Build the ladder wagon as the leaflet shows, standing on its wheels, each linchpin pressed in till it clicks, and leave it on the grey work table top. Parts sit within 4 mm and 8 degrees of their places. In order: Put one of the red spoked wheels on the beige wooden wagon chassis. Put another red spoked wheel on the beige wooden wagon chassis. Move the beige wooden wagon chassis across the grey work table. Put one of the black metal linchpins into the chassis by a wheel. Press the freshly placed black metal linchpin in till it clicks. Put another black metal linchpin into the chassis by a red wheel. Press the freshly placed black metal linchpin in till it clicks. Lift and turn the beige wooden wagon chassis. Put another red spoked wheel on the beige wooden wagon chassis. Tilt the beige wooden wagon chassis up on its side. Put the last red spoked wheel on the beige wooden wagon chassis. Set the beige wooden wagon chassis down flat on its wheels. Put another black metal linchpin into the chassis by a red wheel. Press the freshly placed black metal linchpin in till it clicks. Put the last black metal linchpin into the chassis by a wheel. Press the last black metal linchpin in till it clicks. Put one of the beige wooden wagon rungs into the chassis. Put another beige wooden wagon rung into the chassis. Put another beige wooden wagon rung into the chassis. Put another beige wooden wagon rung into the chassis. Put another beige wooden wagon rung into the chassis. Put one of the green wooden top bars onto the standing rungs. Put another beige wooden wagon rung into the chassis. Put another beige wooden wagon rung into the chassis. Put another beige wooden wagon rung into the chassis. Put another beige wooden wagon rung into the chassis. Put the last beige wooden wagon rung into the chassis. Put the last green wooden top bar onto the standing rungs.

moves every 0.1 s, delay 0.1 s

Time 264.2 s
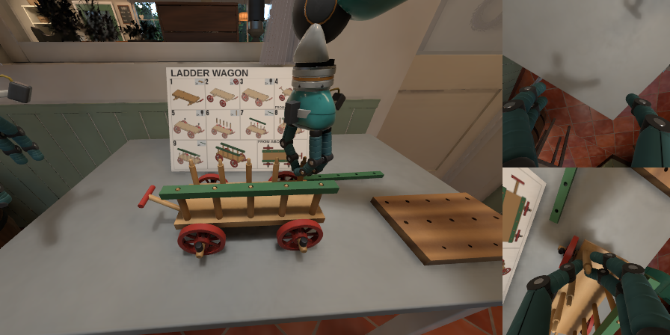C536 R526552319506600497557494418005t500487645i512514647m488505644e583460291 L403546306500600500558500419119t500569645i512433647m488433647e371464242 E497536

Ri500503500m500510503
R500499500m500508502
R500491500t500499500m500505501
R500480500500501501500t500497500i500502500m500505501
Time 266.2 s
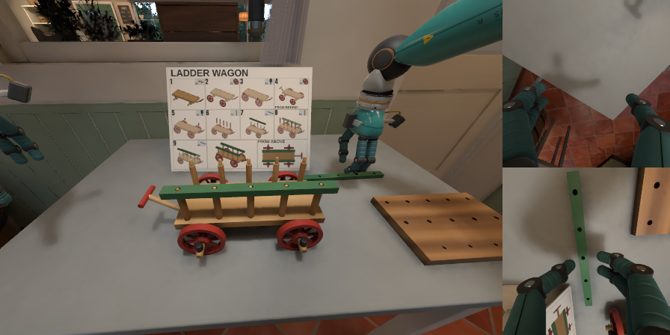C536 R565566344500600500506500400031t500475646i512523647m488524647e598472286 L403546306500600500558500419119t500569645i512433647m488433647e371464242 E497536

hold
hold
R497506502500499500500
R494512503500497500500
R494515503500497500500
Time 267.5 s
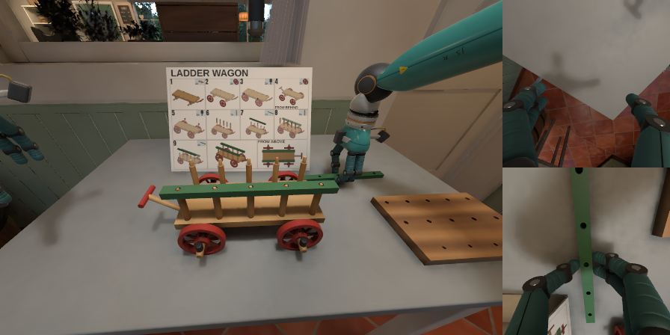C536 R563576346500600501510501401018t500482645i512517647m488518646e593480287 L403546306500600500558500419119t500569645i512433647m488433647e371464242 E497536

Rt500512496i500491497m500491498
Rt500513495i500489496m500490497
R500500500
hold
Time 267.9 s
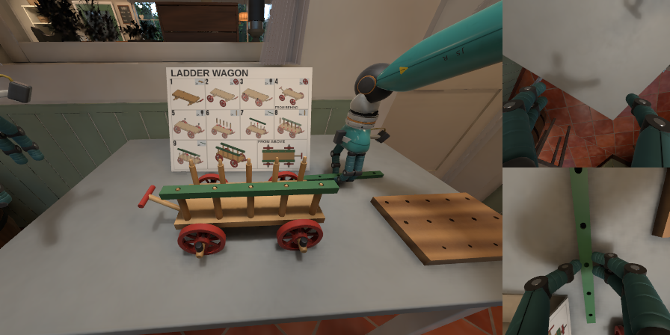C536 R563576346500600501510501401013t500485645i512515646m488515646e593480287 L403546306500600500558500419119t500569645i512433647m488433647e371464242 E497536

hold
R500489500
R498476499
R492464498
R485459495
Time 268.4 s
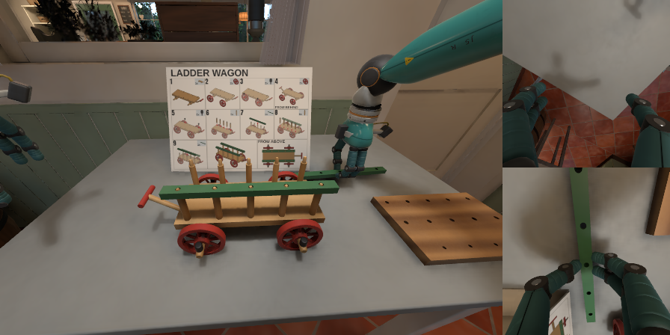C536 R562571346500600501510501401013t500485645i512515646m488515646e594476287 L403546306500600500558500419119t500569645i512433647m488433647e371464242 E497536

R474461492
R464468488499500500500
R458475486
R455479485499501500500
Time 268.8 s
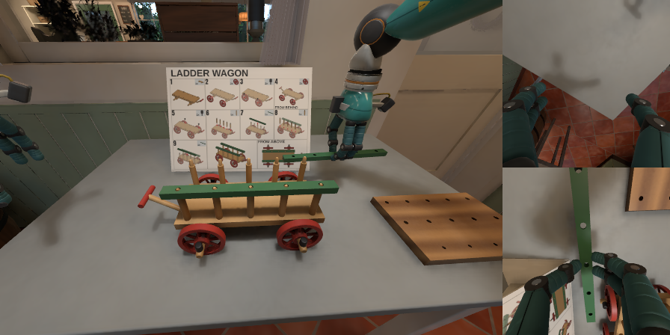C536 R552555342500600501510501400013t500485645i512515646m488515646e595465288 L403546306500600500558500419119t500569645i512433647m488433647e371464242 E497536

R454481484e478485508
R454481485
R454481485
R454481485
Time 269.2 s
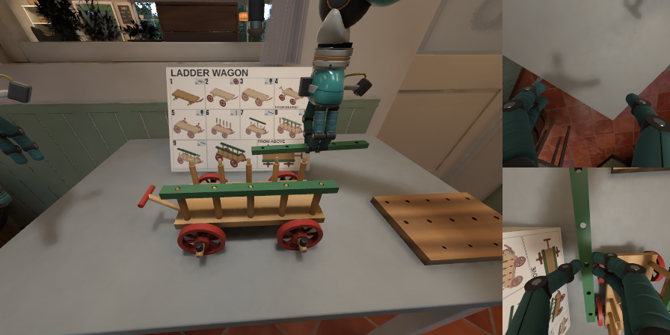C536 R532546335500600500509500400013t500485645i512515646m488515646e586459291 L403546306500600500558500419119t500569645i512433647m488433647e371464242 E497536

R454481484499501500500
R454482484
R455485485
R459491486
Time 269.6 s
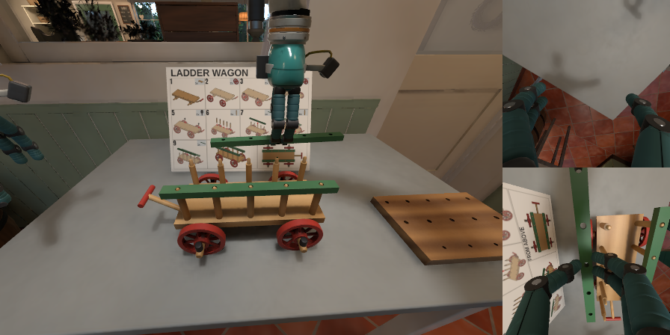C536 R512537328501600500508500400013t500485645i512515646m488515646e574454293 L403546306500600500558500419119t500569645i512433647m488433647e371464242 E497536

R473504491
R487514496500501500500
R496513498m500490496
hold
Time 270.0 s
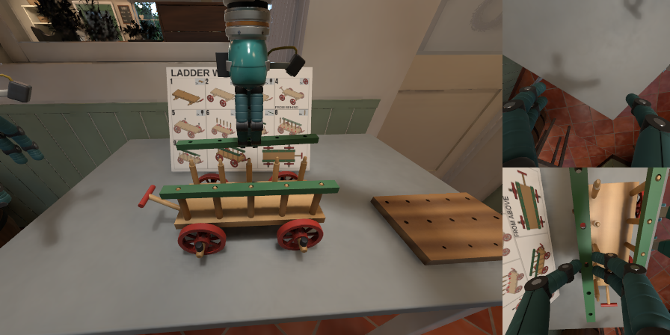C536 R499538323501600500507500400013t500485645i512515646m488515646e564456294 L403546306500600500558500419119t500569645i512433647m488433647e371464242 E497536

hold
hold
R501500494
R502500489499501500500
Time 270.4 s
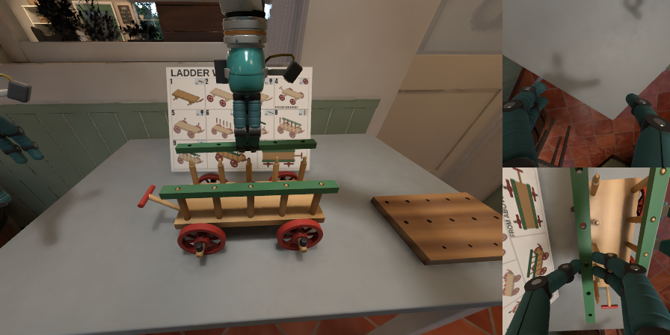C536 R499539323501600500507500400013t500485645i512515646m488515646e564456294 L403546306500600500558500419119t500569645i512433647m488433647e371464242 E497536

R502502489
R502505491
R501504495
hold
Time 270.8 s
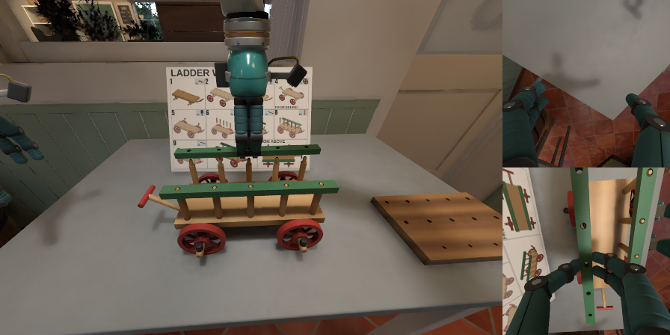C536 R500540319501600499506499400013t500485645i512515646m488515646e565456294 L403546306500600500558500419119t500569645i512433647m488433647e371464242 E497536

hold
R500500500
R500502500
R500504500
R500505500500500501500
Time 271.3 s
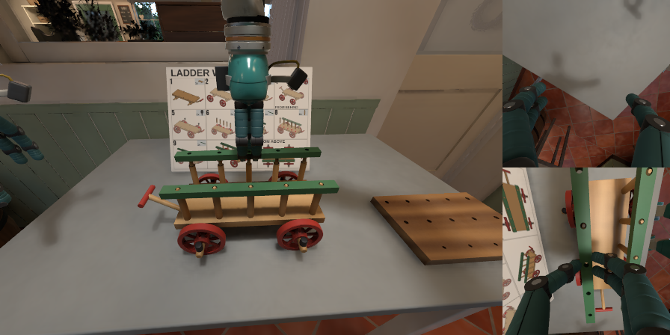C536 R500541318501600499506499400013t500485645i512515646m488515646e566456294 L403546306500600500558500419119t500569645i512433647m488433647e371464242 E497536

R500505500
R500505500500501500500
R499505500
R499505500
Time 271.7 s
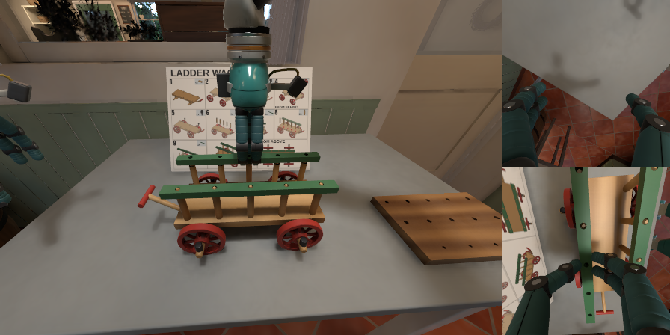C536 R500544318500600499505499400013t500485645i512515646m488515646e566457294 L403546306500600500558500419119t500569645i512433647m488433647e371464242 E497536

R500504500
R500502500
R500501500
hold
hold
